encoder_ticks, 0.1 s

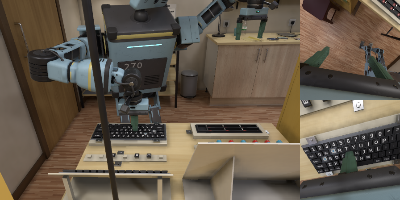R joints 117 33 -101 111 87 -80 96, 446 -120 888, 0 0 -100, -30 -95 0, 0. L joints 51 127 -7 113 129 -96 15, 302 467 1182, 0 0 -100, 0 -100 0, 110. Torso joints 417. Base. Camera 1113 -234 1357, -86 23 -46, 27 96 -2
3376,2428,901,3313,3042,1137,3136,0,2629,3488,1973,3335,3520,956,2216,110,417,0,0,2048

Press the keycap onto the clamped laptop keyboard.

3377,2431,902,3316,3043,1134,3136,0,2629,3489,1975,3334,3521,955,2215,110,416,0,0,2048
